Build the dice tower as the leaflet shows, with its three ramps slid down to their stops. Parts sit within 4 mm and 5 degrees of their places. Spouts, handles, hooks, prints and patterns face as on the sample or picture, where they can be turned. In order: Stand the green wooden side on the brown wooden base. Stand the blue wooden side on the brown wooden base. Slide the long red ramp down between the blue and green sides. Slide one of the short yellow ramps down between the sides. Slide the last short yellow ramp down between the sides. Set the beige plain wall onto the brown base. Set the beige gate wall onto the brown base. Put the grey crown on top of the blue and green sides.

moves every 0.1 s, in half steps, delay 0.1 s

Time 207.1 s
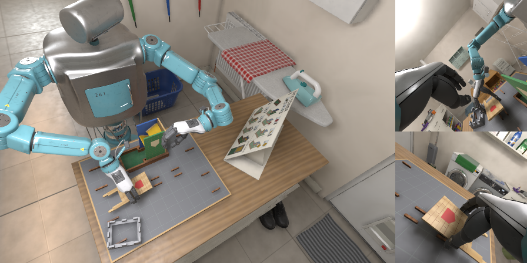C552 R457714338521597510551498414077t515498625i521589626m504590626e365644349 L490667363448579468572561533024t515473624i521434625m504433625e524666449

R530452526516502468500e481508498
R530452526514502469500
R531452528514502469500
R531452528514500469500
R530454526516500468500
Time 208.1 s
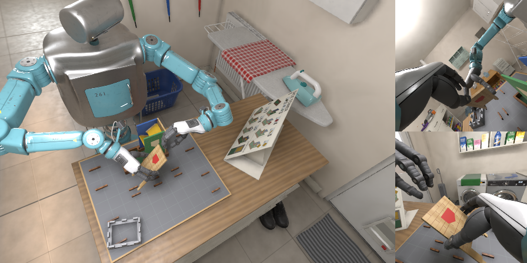C552 R475688352569566531546494411077t515498625i521589626m504590626e358653348 L490667363448579468572561533024t515473624i521434625m504433625e524666449

R505494506
hold
R502500499
hold
hold
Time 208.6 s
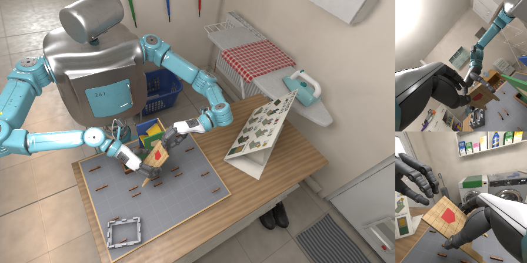C552 R476686354573561532545493411077t515498625i521589626m504590626e359655349 L490667363448579468572561533024t515473624i521434625m504433625e523666449

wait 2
L496504500
L490508498499500498500
L485516496500500496500
L482520495
L482522495
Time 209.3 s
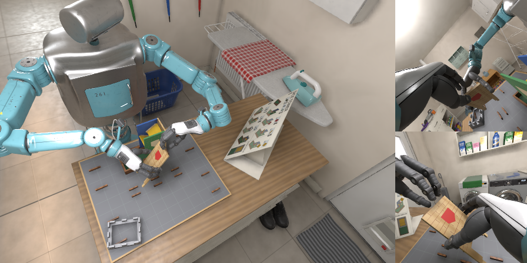C552 R476686354573561532545493411077t515498625i521589626m504590626e359655349 L488669362449580467573560533024t515473624i521434625m504433625e523667449

L486520493
L490514493
L494508496
Rt501506501m500499500 L497504499
hold
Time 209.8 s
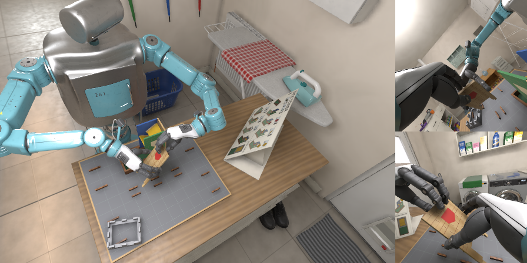C552 R476686354573561532545493411077t515498625i521589626m504590626e359655349 L485673361450580468573559533024t515473624i521434625m504433625e522669449

hold
Lt500497500i500502500m500502500
Lt500495500i500504500m500504500
Lt500495500m500504500
Lt500496500i500504500m500504500
Lt500496500i500504500m500504500
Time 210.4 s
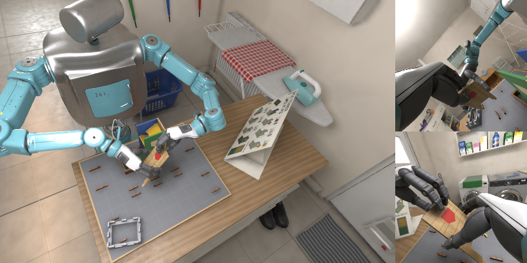C552 R476686354573561532545493411077t515498625i521589626m504590626e359655349 L485673361450580468573559533016t515468624i521437625m504437625e522669449

Lt500496500i500504500m500504500
Lt500496500i500504500m500505500
Lt500496500i500504500m500505500
Lt500496500i500504500m500505500
Lt500496500i500504500m500505500
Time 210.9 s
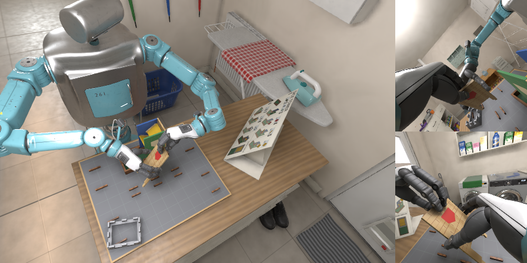C552 R476686354573561532545493411077t515498625i521589626m504590626e359655349 L485673361450580468573559533005t516463624i521443625m504443625e522669449

Lt500501500i500505500m500500499
Lt500494498i500503499m500502499
Lt501483493i499509496m500505497
Lt503472488i498514493m501508496
Lt503471487i498516492m501509496
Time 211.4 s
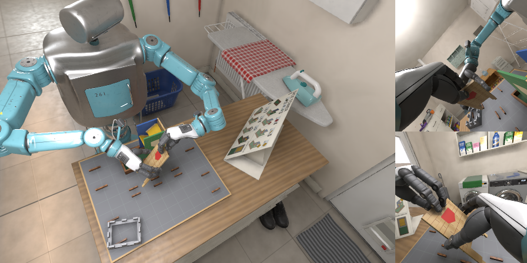C552 R476686354573561532545493411077t515498625i521589626m504590626e359655349 L485673361450580468573559533001t515462624i521446625m504445625e522669449

Lt503473488
Li500517492
Lm500510495
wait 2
Rt499503500i500497500
Rt499500500i500499500m500499500
Rt500499500i500501500m500501500
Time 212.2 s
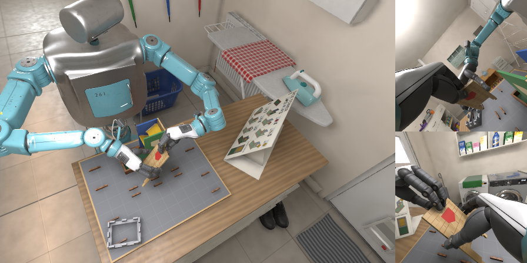C552 R476686354573561532545493411077t516498625i521589626m504590626e359655349 L485673361450580468573559533000t514461624i517446625m504445625e522669449

Rt500498500i500502500m500502500
Rt500498500i500502500m500503500
Rt500497500i500503500m500504500
Rt500495499i500509500m500513500
Rt500495499i500510500m500513500
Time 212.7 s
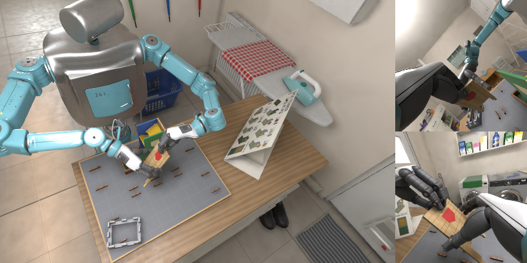C552 R476686354573561532545493411085t515494625i521593626m504594626e359655349 L485673361450580468573559533000t514461624i517446625m504446625e522669449

Rt500495499
Rt500497499i500506498
hold
Ri500503499
Rt500499500
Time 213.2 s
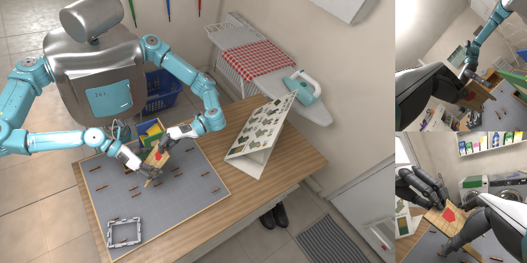C552 R476686354573561532545493411096t515489623i521602625m504606626e359655349 L485673361450580468573559533000t514461624i517446625m504446625e522669449

R498498501 Lt503474488i503518492m501508496
R495496498
R489490494
R479488488501500502500 L496498500501498497500t502474488i500516493
R471488480500502504500 L487494500505496496500
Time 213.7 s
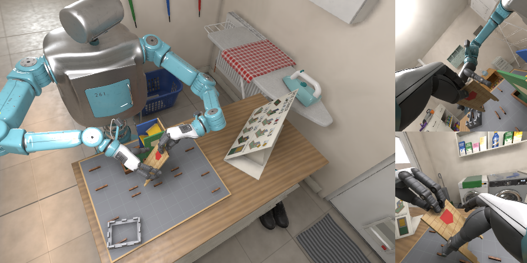C552 R475684353572561532545493411096t515488623i521606624m504606626e357654349 L485673361450580468573559533000t515461624i521446625m504446625e522669449

R461498468496504511500 L474488497511494490500
R453510451493506519500 L461484496519490484500e505462496
R445524440494508525500 L450478497522486481500e504448489
R441532431492510530500 L446476497526486479500i499515493m500510495e497444484
R438536425491510533500e482468504 L444476498526486479500e489438472
